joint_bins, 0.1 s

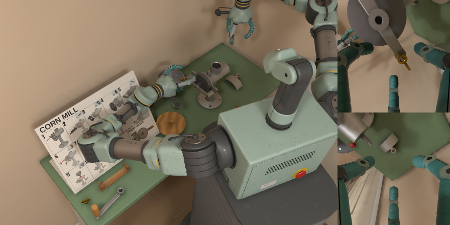R joints 111 29 -111 73 -102 104 -121, 593 -213 269, 0 0 -100, 62 -79 0, 68, tips 0 -42 146, 37 21 146, -36 21 147. L joints 58 48 -80 106 -46 13 104, 531 40 175, 37 -91 -19, -8 18 -98, 73, tips 0 44 147, 38 -22 147, -39 -22 147. Torso joints 384. Base. Camera -385 472 1227, 57 -22 -79, -36 -93 0

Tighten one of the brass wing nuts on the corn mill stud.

128 128 128 128 128 128 128 122 128 128 128 128 128 128 128 128 128 133 129 124 128 127 130 130 130 128 128 128 128 128 128 128 128 128 128 128 128 128
